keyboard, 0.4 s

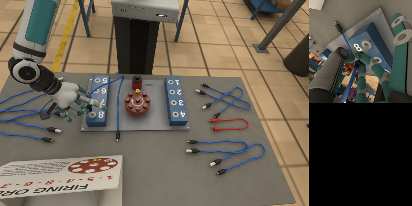R -202 620 353, 51 86 2, -7 2 100, 11, tips 0 -10 143, 88 -29 145, 9 -4 139, -9 18 147, -89 -29 145. Base. Camera 1537, 10 84 54, 99 -12 0

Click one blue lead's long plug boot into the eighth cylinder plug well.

> a2 f3 x11 thumb 0 -8 6 middle 2 6 4 ring -2 4 4 little 1 0 0
